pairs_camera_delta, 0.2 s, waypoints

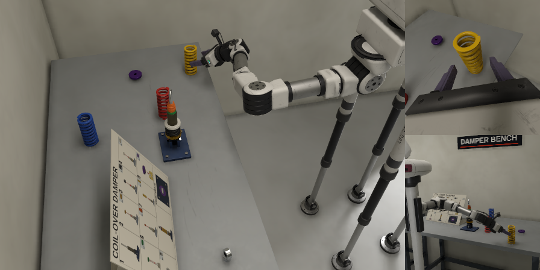R -16 -320 1759, -69 2 72, 56 -61 56, 77. Base. Camera 1937, 0 -68 -73

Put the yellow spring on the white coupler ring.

position x=-26 y=-6 z=+20 rotation rx=+0.0 ry=+0.4 rz=-0.2 grip=-9
